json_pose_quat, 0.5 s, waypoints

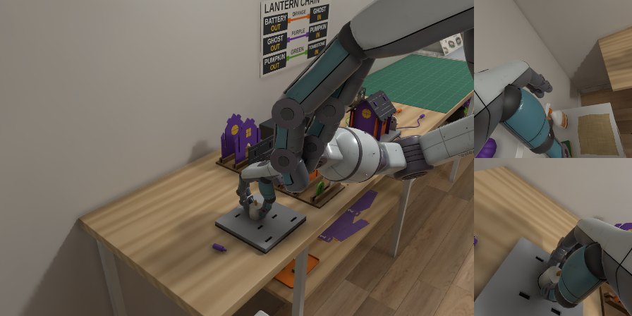R 795 -33 47, 8 -4 -100, 92 -38 9, 28, tips 22 32 153, 30 80 154, 6 81 154. L 503 545 525, 0 0 -100, -100 0 0, 119, tips 21 14 152, 30 -130 154, 6 -130 154. Base. Camera 528 810 667, 31 -83 -47, -94 -34 -2
{"right": {"position": [0.795, -0.033, 0.047], "rotation": [0.041, 0.829, 0.557, 0.023], "gripper": 0.028, "thumb": [0.022, 0.032, 0.153], "index": [0.030, 0.080, 0.154], "middle": [0.006, 0.081, 0.154]}, "left": {"position": [0.503, 0.545, 0.525], "rotation": [0.001, 0.707, -0.707, 0.000], "gripper": 0.119, "thumb": [0.021, 0.014, 0.152], "index": [0.030, -0.130, 0.154], "middle": [0.006, -0.130, 0.154]}, "base": [0.000, 0.000, 0.000]}

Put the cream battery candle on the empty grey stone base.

{"right": {"position": [0.795, -0.033, 0.039], "gripper": 0.013, "thumb": [0.023, 0.050, 0.148], "index": [0.030, 0.069, 0.151], "middle": [0.006, 0.074, 0.152]}}
